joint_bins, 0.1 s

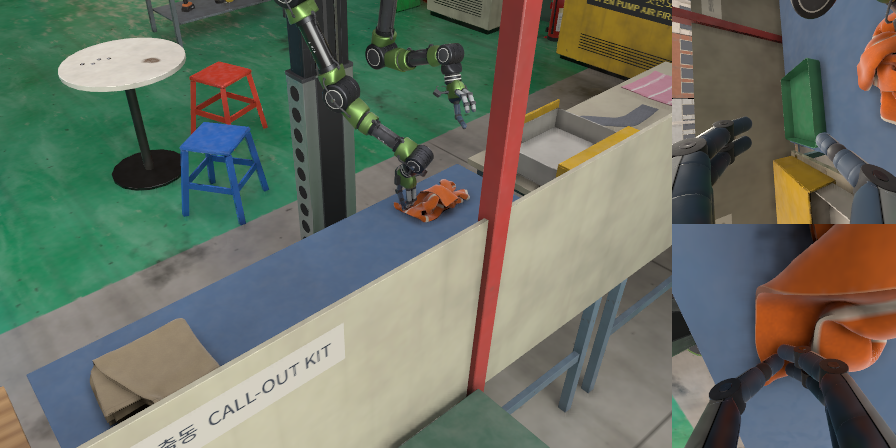R joints -22 20 46 17 -102 25, 439 -46 21, 0 -1 -100, 99 -10 0, 0, tips 0 -9 147, 12 2 147, -12 8 147. L joints 5 -17 128 11 -89 -26, 498 177 320, 83 -35 -42, -39 16 -91, 70, tips 0 44 146, 12 -43 147, -12 -43 146. Torso joints 818. Base. Camera 1831 -1363 1367, -65 47 -60, 61 79 -4

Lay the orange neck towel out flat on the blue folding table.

128 128 128 128 128 128 0 128 137 121 128 120 123 128 121 123 128 128 128 128 128 128 142 128 128 128 128 128 128 128 128 128 128 128 128 128
